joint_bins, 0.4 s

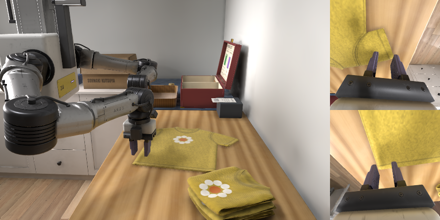R joints 70 65 -80 123 78 -88 -19, 416 -302 44, 0 0 -100, 98 -22 0, 33. L joints 78 9 -91 107 78 -91 -4, 392 -64 44, 0 0 -100, -98 21 0, 33. Torso joints 338. Base. Camera 496 -1065 427, 0 95 -31, 100 -1 -1

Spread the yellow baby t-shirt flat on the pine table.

124 128 126 127 124 132 128 90 125 129 126 127 125 130 127 90 128 128 128 128
